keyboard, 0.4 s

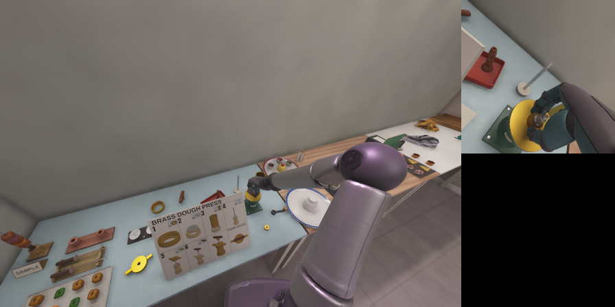R 123 697 512, -1 100 0, -42 0 91, 21, tips 15 28 124, 23 64 125, 6 64 125, -10 43 56, -22 42 51. Base. Camera 824, 0 63 77, 100 0 0

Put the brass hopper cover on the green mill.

> d1 r18 q1 z19 thumb 0 -13 1 index 0 13 1 middle 0 12 1 ring 0 -1 4 little 0 -2 2
